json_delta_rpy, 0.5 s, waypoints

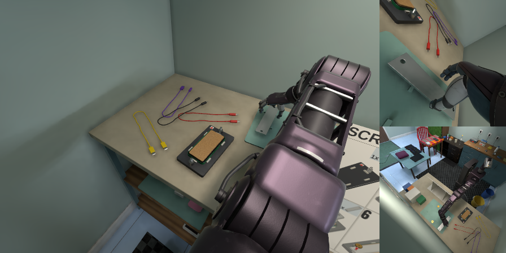R 168 -722 897, 2 -19 -98, 100 3 1, 58, tips 12 4 105, 20 74 105, 5 75 105, -8 34 56, -18 33 50. Base. Head -53 44. Camera 99 -67 1364, 43 -57 -70, -80 -60 0

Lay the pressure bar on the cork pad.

{"arm": {"position": {"x": -1.6, "y": 0.8, "z": -26.5}, "rotation": {"roll": -0.3, "pitch": -0.3, "yaw": 1.0}, "thumb": {"thumb_x": 0.0, "thumb_y": -0.3, "thumb_z": 0.0}, "index": {"index_x": 0.0, "index_y": 0.2, "index_z": 0.0}, "middle": {"middle_x": 0.0, "middle_y": 0.2, "middle_z": 0.0}, "ring": {"ring_x": -0.1, "ring_y": 0.0, "ring_z": -0.6}, "little": {"little_x": 0.3, "little_y": 0.0, "little_z": -0.5}}, "base": {"forward": -0.1, "left": 0.0, "turn_left": 0.0}}
